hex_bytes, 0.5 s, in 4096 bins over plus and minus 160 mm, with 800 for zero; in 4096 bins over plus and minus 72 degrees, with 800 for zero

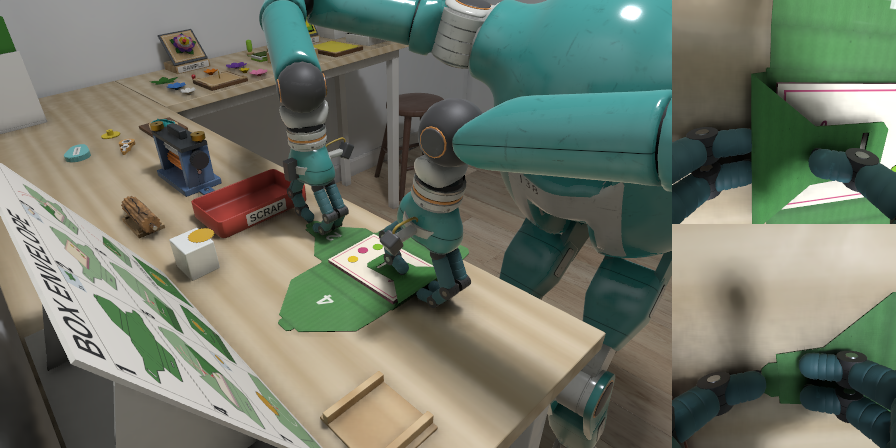R -63 435 700, 0 100 -1, 64 -1 -77, 21, tips 0 -20 131, 12 17 131, -12 18 131. L 77 428 523, -14 98 15, -62 -20 76, 32, tips 0 24 128, 12 -25 131, -12 -25 131. Base. Camera 436, -4 53 85, 100 7 0

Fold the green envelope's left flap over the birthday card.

7FC83D7D98BA7FE801F0880081B7EA80080080080080080080B8037F9800800800B5380081280E80080A7F3800800800800800800
